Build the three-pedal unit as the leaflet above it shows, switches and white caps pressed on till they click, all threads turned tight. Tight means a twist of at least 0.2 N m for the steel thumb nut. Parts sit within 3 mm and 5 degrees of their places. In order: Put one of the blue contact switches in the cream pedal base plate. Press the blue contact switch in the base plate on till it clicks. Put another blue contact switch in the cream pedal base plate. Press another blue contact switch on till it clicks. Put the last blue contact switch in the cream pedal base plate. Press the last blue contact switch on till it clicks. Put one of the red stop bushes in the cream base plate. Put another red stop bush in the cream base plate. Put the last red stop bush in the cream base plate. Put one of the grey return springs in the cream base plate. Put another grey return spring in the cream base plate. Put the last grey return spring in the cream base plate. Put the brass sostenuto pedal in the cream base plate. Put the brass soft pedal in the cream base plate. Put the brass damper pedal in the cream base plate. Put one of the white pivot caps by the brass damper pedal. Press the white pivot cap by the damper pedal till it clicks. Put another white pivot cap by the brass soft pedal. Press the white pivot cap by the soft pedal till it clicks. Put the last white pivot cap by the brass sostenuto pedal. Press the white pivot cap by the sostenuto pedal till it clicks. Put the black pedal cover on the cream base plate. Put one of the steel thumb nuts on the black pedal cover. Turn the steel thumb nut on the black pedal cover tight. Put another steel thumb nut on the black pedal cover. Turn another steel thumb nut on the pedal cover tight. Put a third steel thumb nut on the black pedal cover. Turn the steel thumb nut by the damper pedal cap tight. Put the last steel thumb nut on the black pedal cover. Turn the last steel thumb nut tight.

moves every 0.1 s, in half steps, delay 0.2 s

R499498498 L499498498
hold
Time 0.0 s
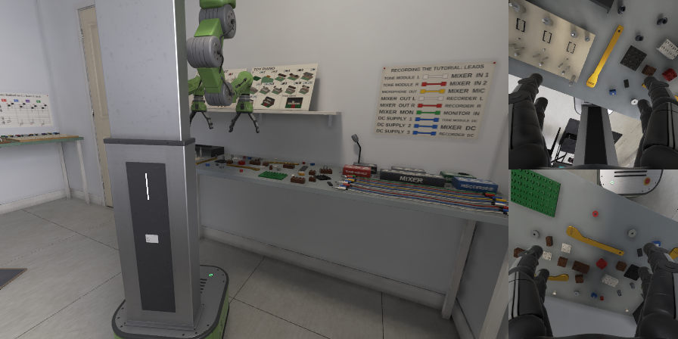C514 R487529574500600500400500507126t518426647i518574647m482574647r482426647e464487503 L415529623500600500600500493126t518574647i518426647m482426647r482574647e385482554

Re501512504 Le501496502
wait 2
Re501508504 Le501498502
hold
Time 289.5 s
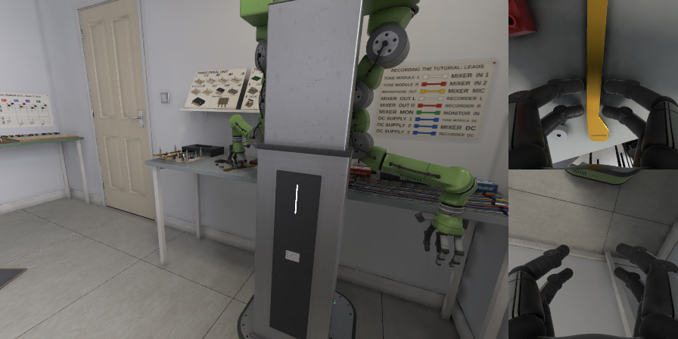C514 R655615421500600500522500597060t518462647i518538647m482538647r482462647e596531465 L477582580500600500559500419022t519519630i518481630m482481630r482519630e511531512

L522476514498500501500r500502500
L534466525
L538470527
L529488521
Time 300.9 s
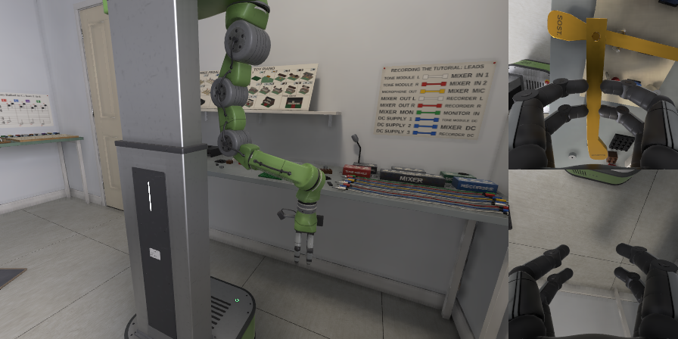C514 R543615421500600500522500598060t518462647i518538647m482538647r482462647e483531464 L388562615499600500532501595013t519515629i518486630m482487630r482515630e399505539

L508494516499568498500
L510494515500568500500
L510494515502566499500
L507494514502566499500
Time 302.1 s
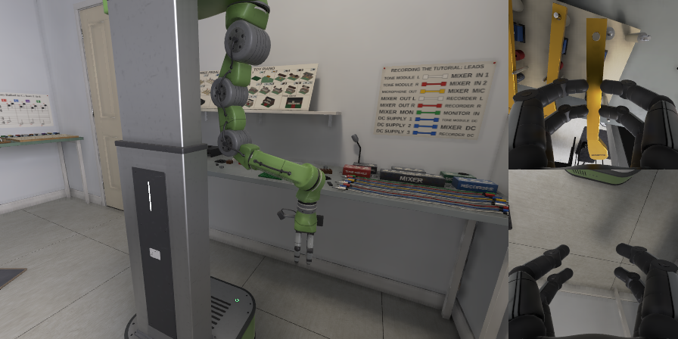C514 R543615421500600500522500598060t518462647i518538647m482538647r482462647e483531464 L393561626500600500597500474013t519515629i518486630m482487630r482515630e400496549

L500532500
L499524498
L501514497
L501506497
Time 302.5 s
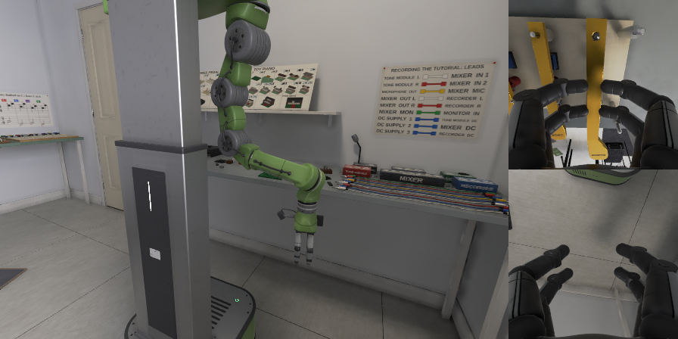C514 R543615421500600500522500597060t518462647i518538647m482538647r482462647e483531464 L394568627500600500590500456013t519515629i518486630m482487630r482515630e401498551

hold
hold
hold
hold
L501496497
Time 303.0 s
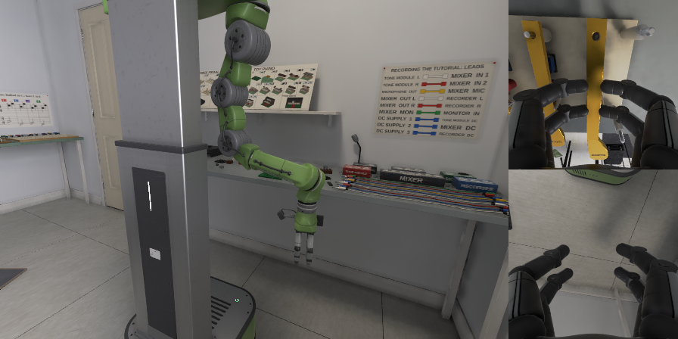C514 R543615421500600500522500597060t518462647i518538647m482538647r482462647e483531464 L394571628500600500590500456013t519515629i518486630m482487630r482515630e401499551

L502496496
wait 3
L502494496500502500500
hold
L502498496
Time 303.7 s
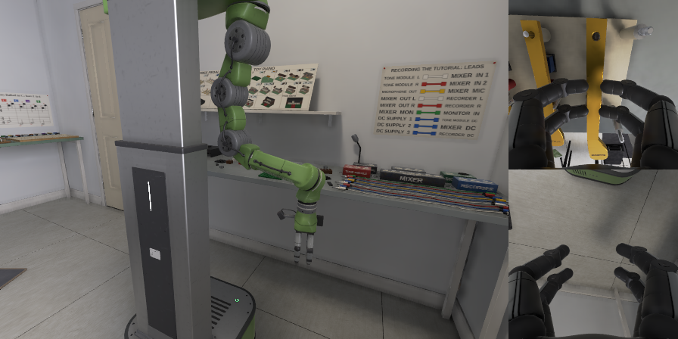C514 R543615421500600500522500597060t518462647i518538647m482538647r482462647e483531464 L394570627500600500590500456013t519515629i518486630m482487630r482515630e401499551

L501504497
L501506497
L501504497
hold
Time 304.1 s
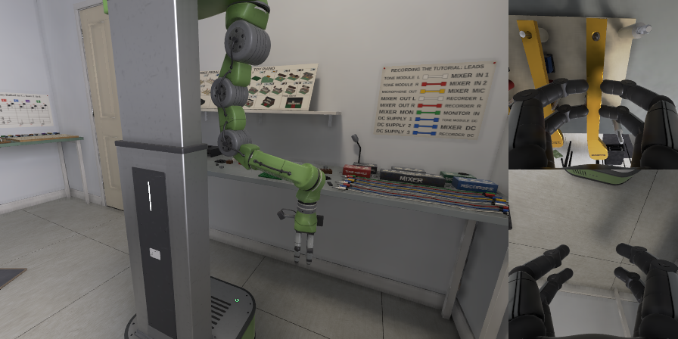C514 R543615421500600500522500597060t518462647i518538647m482538647r482462647e483531464 L395571627500600500590500456013t519515629i518486630m482487630r482515630e401499550

L502498499
hold
hold
L499498498
L497498499
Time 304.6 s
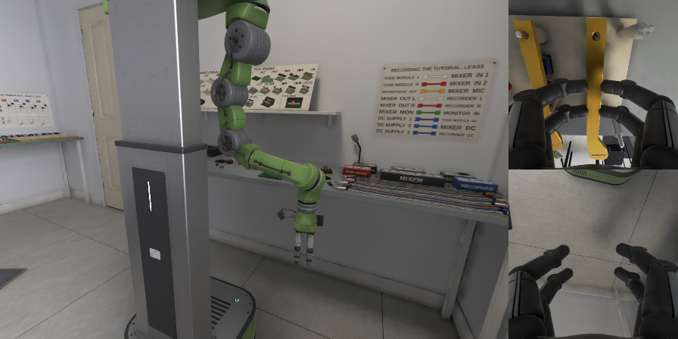C514 R543615421500600500522500597060t518462647i518538647m482538647r482462647e483531464 L395572627500600500590500456013t519515629i518486630m482487630r482515630e401500551

L496498498
hold
L501498494i500522487m500526479r500474480
L503498493
